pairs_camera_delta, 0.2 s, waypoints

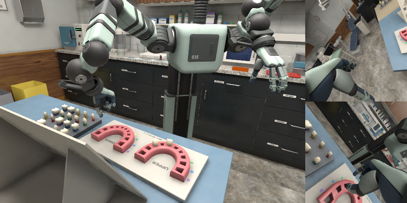R -177 39 655, -1 92 40, 43 -36 83, 15, tips 13 20 104, 13 59 105, 5 36 62, -9 34 56. L 351 -53 565, -2 92 39, -20 -39 90, 81, tips 13 10 103, 18 -89 104, 3 -89 105, -11 -90 102. Base. Camera 395, 2 -92 -39

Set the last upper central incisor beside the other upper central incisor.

R: position x=-48 y=-10 z=+20 rotation rx=-0.2 ry=+0.7 rz=+0.8 thumb thumb_x=+0 thumb_y=+0 thumb_z=+0 index index_x=+0 index_y=+0 index_z=+0 middle middle_x=+0 middle_y=+0 middle_z=-1 ring ring_x=+0 ring_y=+0 ring_z=+0 | L: position x=+0 y=+0 z=+0 | base forward=+0 left=+0 turn_left=+0.0
